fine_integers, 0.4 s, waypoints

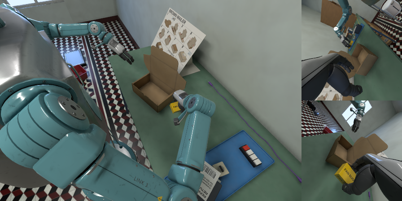R 462 -198 908, 21 9 -97, 30 94 15, 41, tips 15 18 124, 21 75 125, 4 75 125. L 436 211 947, 42 -15 -90, -8 98 -20, 55, tips 15 -12 124, 21 -82 125, 4 -82 125. Base. Camera 121 -430 1467, 36 49 -79, 78 -62 -2
46203,-19776,90835,4781,29009,1825,4121,1514,1848,12420,2091,7472,12503,404,7466,12516,43588,21055,94686,-1658,27026,-2542,5469,1466,-1204,12390,2126,-8185,12518,412,-8161,12545,0,0,0

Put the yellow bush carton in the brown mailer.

45835,-7086,89699,-568,29526,1626,2655,1602,2581,12339,2078,6973,12437,398,7241,12480,43597,21059,94678,-1657,27026,-2556,5492,1469,-1182,12389,2120,-8225,12508,415,-8211,12540,-8,5,0
